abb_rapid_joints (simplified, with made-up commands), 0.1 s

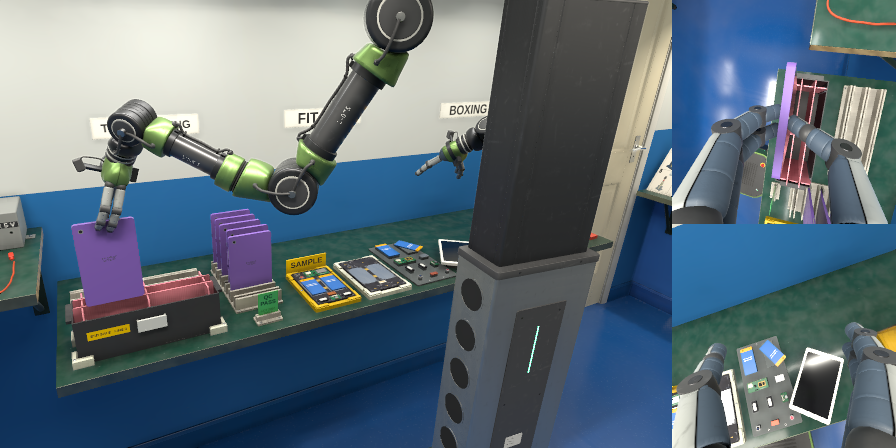R joints 15 -6 117 48 -79 73, 556 -242 1118, 65 -4 -76, -13 -99 -5, 126, tips 0 -75 146, 12 74 147, -12 74 147. L joints 67 24 93 18 -85 117, 308 773 1146, -19 32 -93, 98 16 -14, 2, tips 0 11 144, 12 -9 146, -12 -9 146. Torso joints 831. Base. Camera -756 679 1542, 86 -36 -37, -37 -93 3
T_ROB_R: MoveAbsJ [14.6,-6.2,117.3,48.2,-79.3,73.2], v10, fine, tool0;
T_ROB_R: g_MoveTo 126.1;
T_ROB_R: Set_thumb [0.0,-74.9,145.6];
T_ROB_R: Set_index [11.5,73.6,146.7];
T_ROB_R: Set_middle [-11.5,73.6,146.7];
T_ROB_L: MoveAbsJ [67.1,23.9,92.7,18.4,-84.8,117.0], v10, fine, tool0;
T_ROB_L: g_MoveTo 2.3;
T_ROB_L: Set_thumb [0.0,10.6,143.9];
T_ROB_L: Set_index [11.5,-8.9,146.3];
T_ROB_L: Set_middle [-11.5,-8.9,146.0];
Set_torso [830.8];
Set_base [0.0,0.0,0.0];

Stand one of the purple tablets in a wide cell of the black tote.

T_ROB_L: MoveAbsJ [67.0,22.4,90.9,18.2,-81.4,115.8], v80, fine, tool0;
T_ROB_L: g_MoveTo 0.0;
T_ROB_L: Set_thumb [0.0,-16.4,127.9];
T_ROB_L: Set_index [11.5,14.3,134.0];
T_ROB_L: Set_middle [-11.5,13.5,134.2];
Set_base [0.0,0.1,0.0];
